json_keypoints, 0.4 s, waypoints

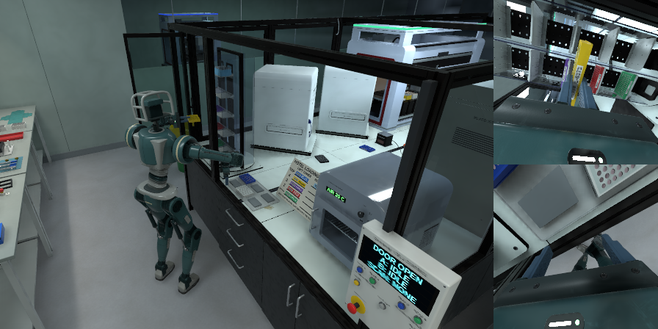R 353 -304 70, -1 1 -100, -76 -65 0, 94. L 439 74 463, 74 -67 0, 0 0 -100, 13. Base. Camera -1261 -1384 1254, 77 43 -48, 49 -87 0
{"right": {"points": [354.1, -304.6, 189.8, 396.5, -266.8, 69.7, 309.5, -340.4, 69.9]}, "left": {"points": [350.1, 154.7, 463.1, 438.8, 73.9, 446.7, 438.8, 74.0, 480.0]}, "base": [0.0, 0.0, 0.000]}

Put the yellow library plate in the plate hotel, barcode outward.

{"right": {"points": [409.7, -350.0, 188.0, 464.3, -335.3, 67.8, 353.7, -362.6, 68.2]}, "left": {"points": [372.0, 175.1, 605.4, 472.3, 109.2, 592.5, 472.2, 109.2, 619.7]}, "base": [-0.1, 0.2, 0.000]}
